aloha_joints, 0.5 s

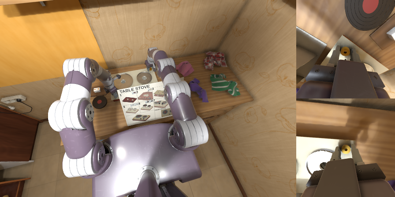R joints 1 82 2 37 0 44 -17, 690 -200 76, 26 0 -97, 25 -96 7, 36. L joints -7 46 29 76 0 28 124, 500 134 72, 1 0 -100, 89 45 1, 36. Torso joints 774. Base. Camera 8 -15 831, 46 -11 -88, -23 -97 0
[-0.124, 0.799, 0.506, 1.328, 0.004, 0.495, 2.158, 0.38, 0.019, 1.435, 0.029, 0.641, 0.008, 0.773, -0.290, 0.38, 0.774, 0.000, 0.000, 0.000]

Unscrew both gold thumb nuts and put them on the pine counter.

[-0.125, 0.799, 0.508, 1.322, 0.001, 0.502, 1.034, 0.38, 0.018, 1.439, 0.030, 0.631, 0.004, 0.779, 0.794, 0.38, 0.774, 0.000, 0.000, 0.000]
